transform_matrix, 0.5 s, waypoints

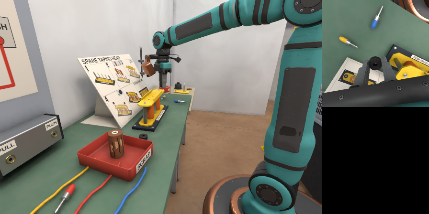R 549 -305 109, 0 0 -100, -60 80 0, 28. Camera 377 552 303, 19 -92 -35, -98 -21 0
matrix: -0.800 -0.601 0.004 0.549 -0.601 0.800 -0.001 -0.305 -0.003 -0.003 -1.000 0.109; gripper: 0.028

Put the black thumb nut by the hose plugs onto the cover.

matrix: 0.071 -0.997 -0.003 0.552 -0.997 -0.071 0.004 -0.250 -0.004 0.003 -1.000 0.149; gripper: 0.000
